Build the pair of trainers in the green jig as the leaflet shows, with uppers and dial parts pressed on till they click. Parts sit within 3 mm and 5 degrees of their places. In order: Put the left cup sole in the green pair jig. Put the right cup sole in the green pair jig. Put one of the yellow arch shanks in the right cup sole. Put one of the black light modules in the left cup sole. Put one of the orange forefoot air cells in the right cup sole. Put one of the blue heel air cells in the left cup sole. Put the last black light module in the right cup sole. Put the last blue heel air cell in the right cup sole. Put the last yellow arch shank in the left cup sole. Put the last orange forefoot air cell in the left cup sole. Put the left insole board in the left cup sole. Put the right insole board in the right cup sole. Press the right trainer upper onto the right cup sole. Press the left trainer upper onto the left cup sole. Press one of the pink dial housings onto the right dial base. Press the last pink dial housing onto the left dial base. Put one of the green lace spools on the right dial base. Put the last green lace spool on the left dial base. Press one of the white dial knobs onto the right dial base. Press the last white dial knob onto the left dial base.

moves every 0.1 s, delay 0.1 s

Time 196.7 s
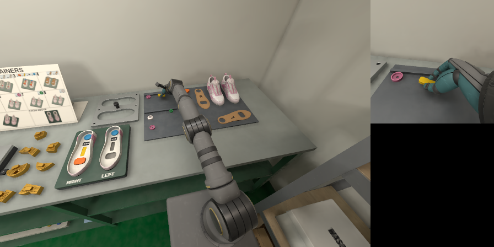C548 R467635429442581509514499599004t513528605i513553606m506536558e515594324 E488548

R569491478500483500500
R570494472500482500500
R565499470500483500500i501495498m500500499
R556505472500485501500t500505498i501494498
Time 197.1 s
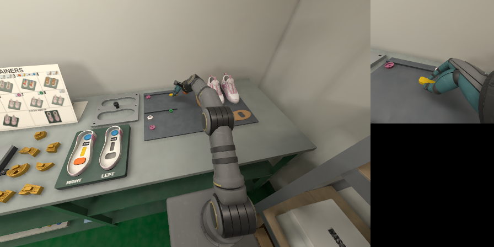C548 R492630421441581497494500600004t513528605i513553606m506536558e536578320 E488548

R537512481500490500500t500506498m500501498
R518516491t500507498i501493498
R505513497499498500500
Rt500505499i500495499
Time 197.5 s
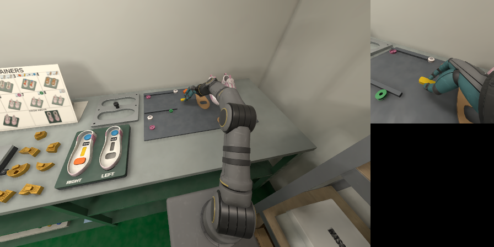C548 R504634415442581490483499598004t513528604i513553605m506537556e542577319 E488548

R501502500t500504499i500496499
Rm500499501
hold
hold
